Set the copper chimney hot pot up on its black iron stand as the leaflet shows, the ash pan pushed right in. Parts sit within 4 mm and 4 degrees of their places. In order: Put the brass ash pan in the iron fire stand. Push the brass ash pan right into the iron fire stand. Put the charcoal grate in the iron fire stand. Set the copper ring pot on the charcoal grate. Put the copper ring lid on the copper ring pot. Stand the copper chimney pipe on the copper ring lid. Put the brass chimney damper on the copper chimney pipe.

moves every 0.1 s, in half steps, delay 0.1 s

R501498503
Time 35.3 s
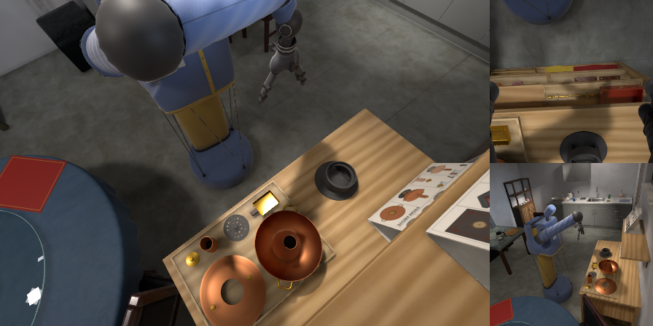C565 R523672407500600499587500550152t500408677i515590678m485590678e458553328

B500505504
B499518515
R504500505 B498533526
B497542534
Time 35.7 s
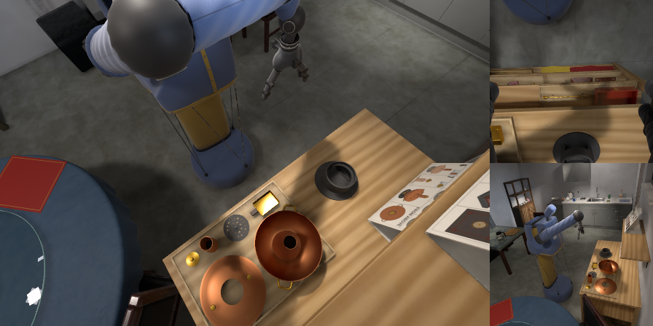C565 R531671415501600500584499554152t500408677i515590678m485590678e471553335

B496544536
B497540532
B498528522
B499512510
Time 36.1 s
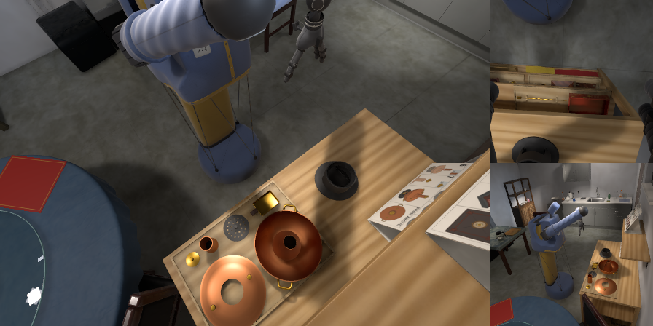C565 R549672437499600499579501561152t500408677i515590678m485590678e491553347

hold
hold
hold
hold
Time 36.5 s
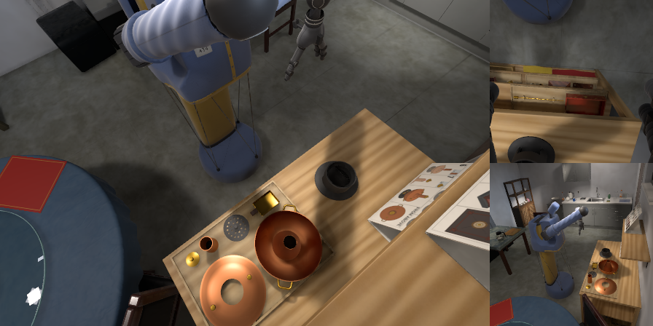C565 R549671437500600500579500561152t500408677i515590678m485590678e496553350

hold
hold
hold
R496498499t500501500i500499500m500499500
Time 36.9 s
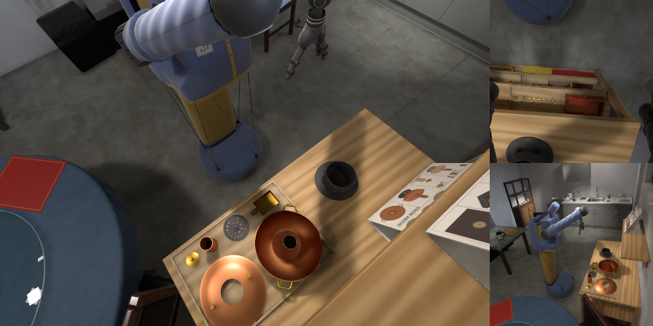C565 R550672438500600499579500561152t500408677i515590678m485590678e496553350

R493504489500498500500t500509500i500491500m500491500
R489510476500494500500t500512500i500488500m500488500
R481520456500490500500t500511500i500489500m500489500
R472528439500486500500t500509499i500490499m500490499
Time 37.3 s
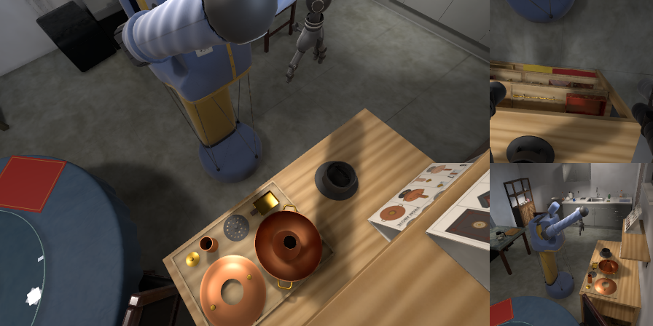C565 R548673433500600500577500564140t500418677i515580679m485580679e494554347

R465532423500480500500t500507500i500489500m500489500e452514438
R463536413500476500500t500506500i500489500m500489500
R463536413500472500500t500506500i500488500m500488500
R464536414498470499500t500507500i500489500m500489500
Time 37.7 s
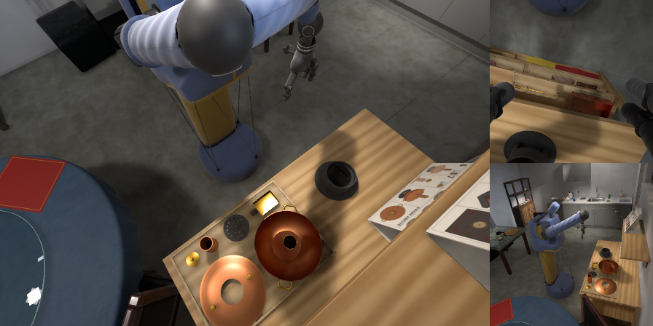C565 R540682415500600500565500576118t500427677i515568678m485568678e484557334

R463538413498468499500t500507500i500489500m500489500e439518442
R464538414497466500500t500508500i500488500m500488500e439516445
R464536417497466500500t500508500i500488500m500488500e439520448
R464536417499466502500t500509500i500488500m500488500e436524448
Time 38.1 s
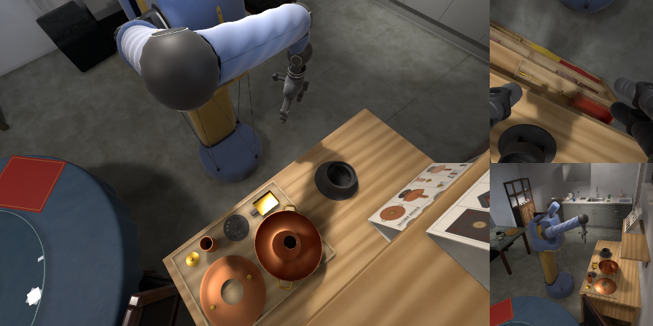C565 R532690396501600500544500590096t500435677i515554678m485554678e470561320

R466536418500466500500t500509500i500488500m500488500e434526449
R466534421498466499500t500509500i500488500m500488500e436522455
R466532421497464500500t500509500i500488500m500488500e438520460
R466534421497464500500t500510500i500488500m500488500e436522461
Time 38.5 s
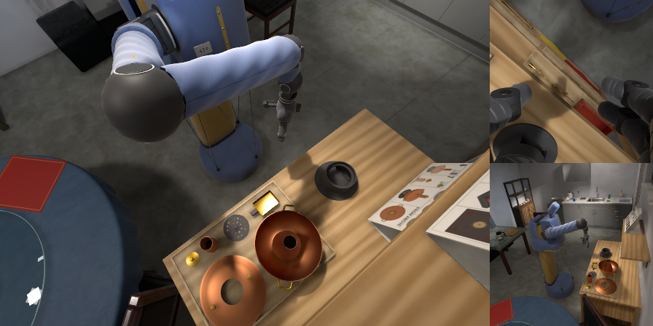C565 R524699377500600500518499598072t500446677i515540678m485540678e456566309

R466534421498466499500t500511500i500487500m500487500e434522464
R465534420499464502500t500512500i500487500m500487500
R466534418497464500500t500512500i500489500m500489500
R467536417498466499500t500513500i500494500m500494500
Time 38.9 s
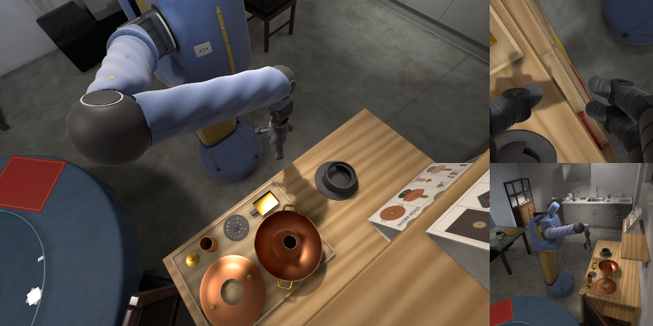C565 R516707358500600501490499599045t500459677i515526678m485526678e441571301

R464536414498466499500t500513500i500496500m500496500e430526472
R463536416497466500500t500513500e435524475
R464536414497468500500t500503499i500497499m500497499e435524478
R463536413498470499500t500508497i500493498m500493498e433524481
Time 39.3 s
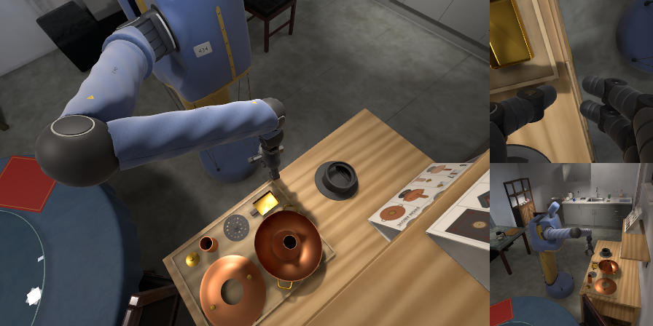C565 R508716339500600501464499593024t500474677i515521678m485521678e426577295

R461536412498472499500t500503499i500499499m500499499e436522484
R464536414497476500500t500508498i500496499m500496499e441530483
R469532424497480500500t500510497i500495498m500495498e442554479
R471526435499484502500t500500501i500503501m500503501e444556480
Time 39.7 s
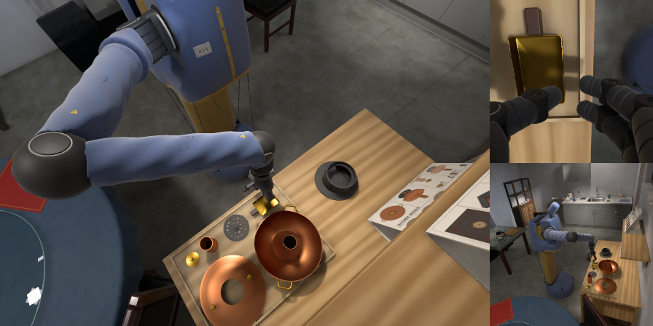C565 R499724319500600500446500584015t500480675i515517677m485517677e413582291

R480518455498490499500
R489510473498494499500
R495502491
R500498500
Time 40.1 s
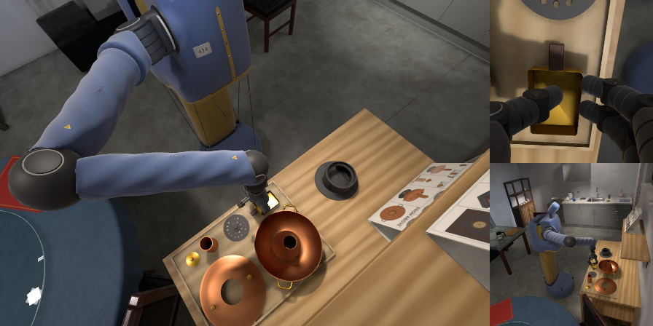C565 R495728309500600501440499580018t500479676i515520678m485520678e403590288

hold
hold
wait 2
R502496504
R502494507
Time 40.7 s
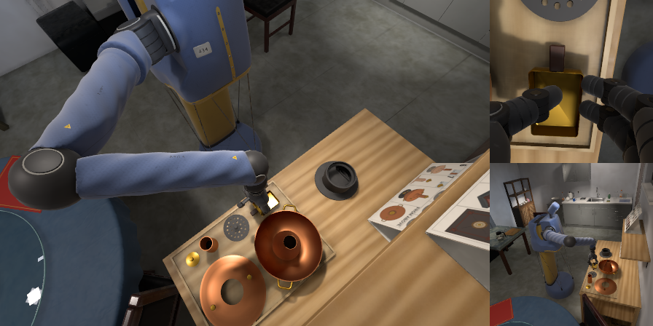C565 R495728309500600500440500580019t500479676i515520678m485520678e403590288

hold
hold
hold
R496504512
R491512521499502502500
